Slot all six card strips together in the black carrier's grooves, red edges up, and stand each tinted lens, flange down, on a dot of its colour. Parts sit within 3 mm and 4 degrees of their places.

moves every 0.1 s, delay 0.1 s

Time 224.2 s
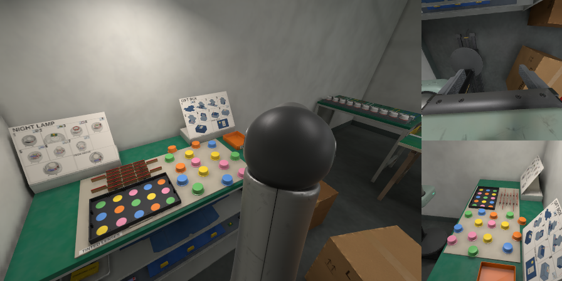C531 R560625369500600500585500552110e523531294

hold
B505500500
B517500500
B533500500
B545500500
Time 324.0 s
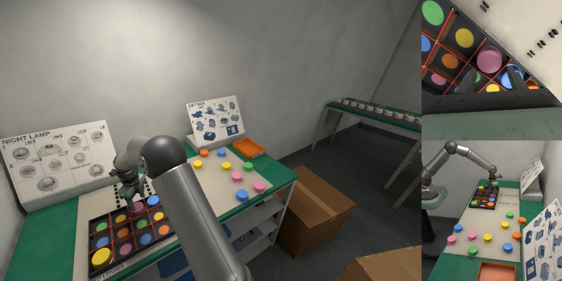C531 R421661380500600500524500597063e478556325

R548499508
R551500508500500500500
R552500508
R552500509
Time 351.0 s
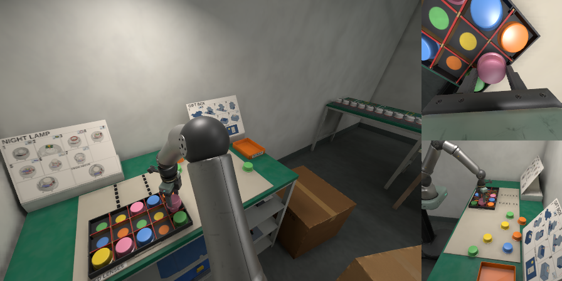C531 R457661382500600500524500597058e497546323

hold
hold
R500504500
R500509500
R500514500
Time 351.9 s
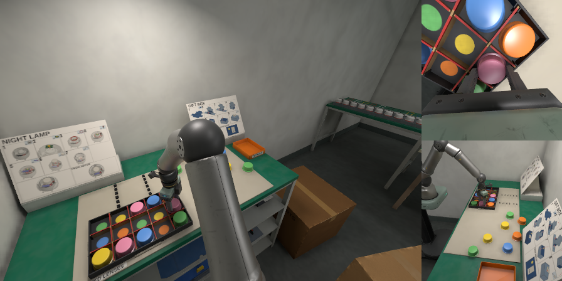C531 R457669382500600500524500597058e495550327

R500504500
hold
hold
R500500500500500500510
R500500500500500500505
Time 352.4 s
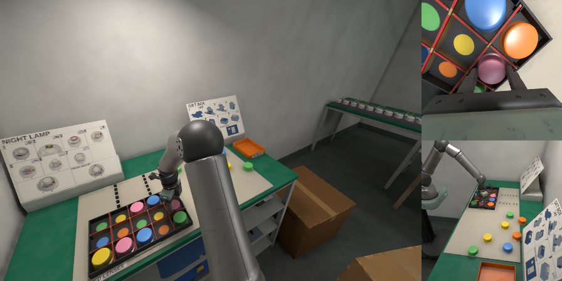C531 R457670382500600500524500597058e495550327

hold
hold
R500497500
R500491500
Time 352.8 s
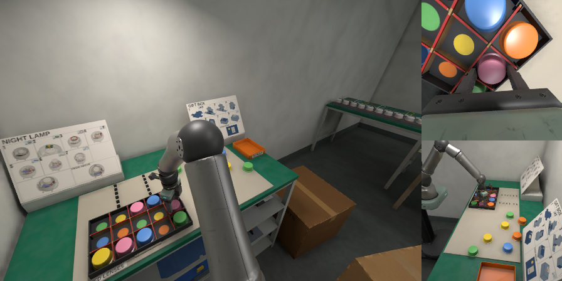C531 R457670382500600500524500597063e495550327

R502485502500498500500
R505480506500496500500
R512482514500494499500
R521489523500492499500
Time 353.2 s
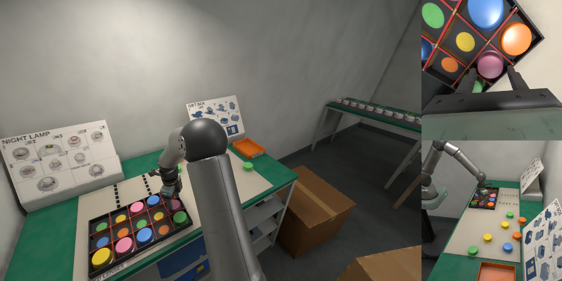C531 R458664383500600500521500598063e497548325

R528496531500491499517
R532499535500492499500
R533500537500492499500
R534501538500491499500
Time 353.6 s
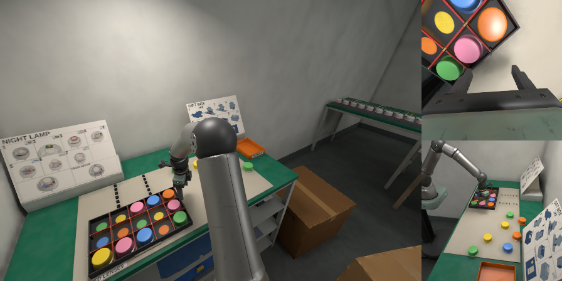C531 R471661398502600500507500600080e504552332

R535501537500491499500
R534500537500492500500
R534500537501492500500
R534500537501492499500
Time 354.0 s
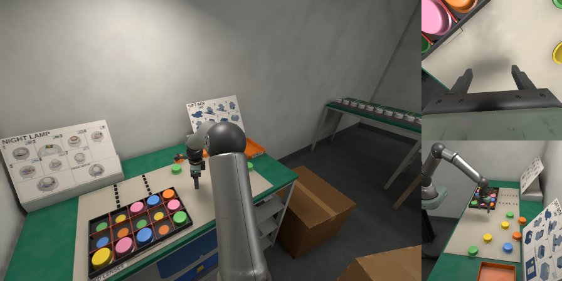C531 R487661415502600500493500600080e512559341

R534500537500492499500
R534500538500492499500
R534500537501491499500
R534500537501491499500
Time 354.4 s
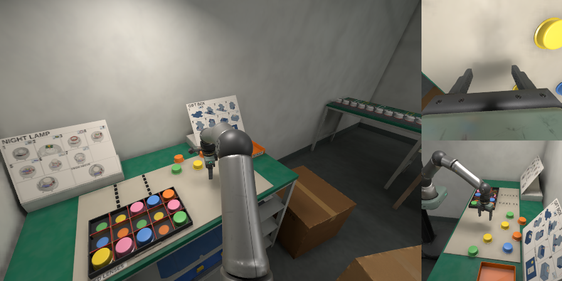C531 R502661432503600500480500598080e518570350

R534501537501492499500
R533501537501492499500
R529502532500492499500
R524506527500494499500
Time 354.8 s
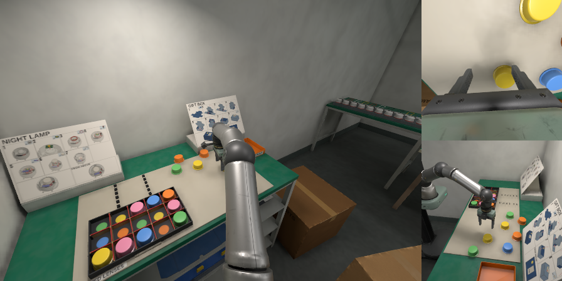C531 R517661448504600501468500595080e522589360

R517508520501496499500
R511506513
R506503507501499500500
hold
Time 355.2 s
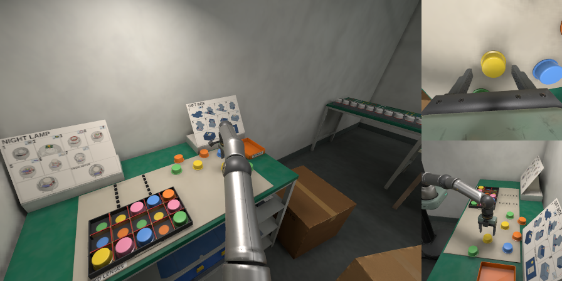C531 R523664455505600502463500593080e522601364

hold
hold
hold
R500506501
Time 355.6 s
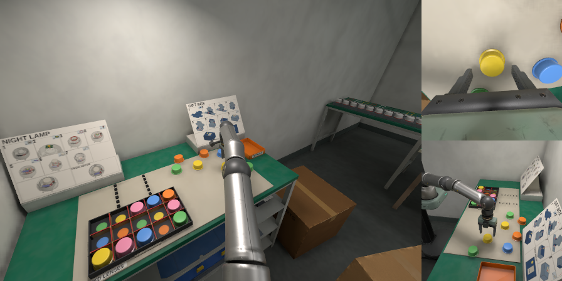C531 R524664456505600502462500593080e522603364

R500512501
R500515501
R500513500
R500509500
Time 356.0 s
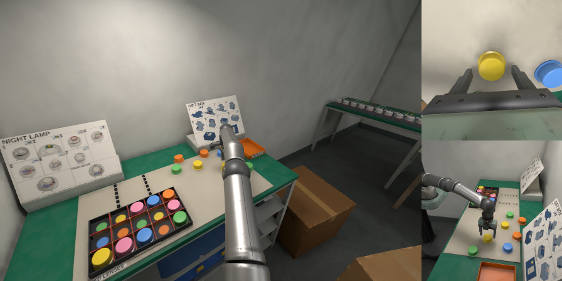C531 R524670456505600502462500593080e522605364

hold
R500501500
R500500500500500500473
R500500500
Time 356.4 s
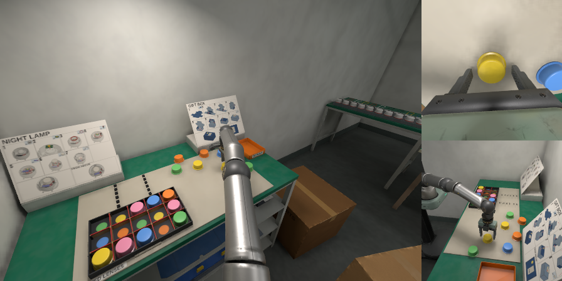C531 R524671456505600502462500593080e523605364

hold
hold
hold
R500500500500500500493
R500500500500500500504
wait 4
R500493500
R500485500
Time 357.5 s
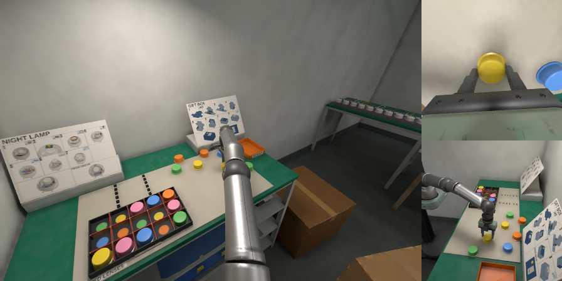C531 R524670456505600502462500593058e523605364

R498474498500502500500
R494469494500504500500
R485475486500506500500
R476485477500507500500
